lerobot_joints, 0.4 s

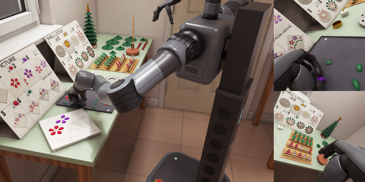R joints 69 131 -55 130 -71 56 -156, 419 -299 1096, 0 1 -100, 100 0 0, 96, tips 17 -13 122, 29 106 123, 6 107 125, -18 107 121. L joints 11 75 -38 113 43 -39 42, 541 315 773, -1 -8 -100, -99 16 0, 4, tips 17 -30 108, 25 -57 109, 6 -44 66, -13 -41 59. Torso joints 602. Camera -251 1021 1455, 46 -73 -50, -83 -55 3
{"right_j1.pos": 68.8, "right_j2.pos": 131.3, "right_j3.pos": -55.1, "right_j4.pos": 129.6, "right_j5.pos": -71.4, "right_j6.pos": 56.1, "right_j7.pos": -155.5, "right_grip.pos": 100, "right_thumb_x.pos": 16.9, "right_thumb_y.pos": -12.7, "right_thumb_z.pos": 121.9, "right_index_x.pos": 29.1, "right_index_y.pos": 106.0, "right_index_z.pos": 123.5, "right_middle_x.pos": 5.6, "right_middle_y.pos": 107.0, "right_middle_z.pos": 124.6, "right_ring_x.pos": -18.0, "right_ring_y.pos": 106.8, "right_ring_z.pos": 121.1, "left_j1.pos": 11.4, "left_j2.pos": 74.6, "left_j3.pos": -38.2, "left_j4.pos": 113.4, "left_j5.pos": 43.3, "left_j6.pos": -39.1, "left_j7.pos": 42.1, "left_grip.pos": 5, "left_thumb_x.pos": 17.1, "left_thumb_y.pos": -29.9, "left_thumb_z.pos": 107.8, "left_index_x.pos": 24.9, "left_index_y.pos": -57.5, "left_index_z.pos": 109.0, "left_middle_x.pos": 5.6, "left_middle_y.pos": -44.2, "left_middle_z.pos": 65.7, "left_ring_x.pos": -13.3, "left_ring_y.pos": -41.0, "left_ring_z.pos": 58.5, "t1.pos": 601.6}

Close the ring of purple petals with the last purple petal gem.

{"right_j1.pos": 68.8, "right_j2.pos": 131.3, "right_j3.pos": -55.1, "right_j4.pos": 129.6, "right_j5.pos": -71.4, "right_j6.pos": 56.0, "right_j7.pos": -155.5, "right_grip.pos": 100, "right_thumb_x.pos": 16.8, "right_thumb_y.pos": -12.7, "right_thumb_z.pos": 121.9, "right_index_x.pos": 29.1, "right_index_y.pos": 105.9, "right_index_z.pos": 123.5, "right_middle_x.pos": 5.6, "right_middle_y.pos": 107.0, "right_middle_z.pos": 124.6, "right_ring_x.pos": -18.0, "right_ring_y.pos": 106.8, "right_ring_z.pos": 121.1, "left_j1.pos": 13.4, "left_j2.pos": 81.2, "left_j3.pos": -38.4, "left_j4.pos": 113.5, "left_j5.pos": 56.8, "left_j6.pos": -35.2, "left_j7.pos": 30.4, "left_grip.pos": 0, "left_thumb_x.pos": 18.1, "left_thumb_y.pos": -34.9, "left_thumb_z.pos": 105.9, "left_index_x.pos": 24.0, "left_index_y.pos": -53.6, "left_index_z.pos": 107.0, "left_middle_x.pos": 5.6, "left_middle_y.pos": -44.6, "left_middle_z.pos": 64.9, "left_ring_x.pos": -13.3, "left_ring_y.pos": -41.5, "left_ring_z.pos": 58.2, "t1.pos": 601.7}
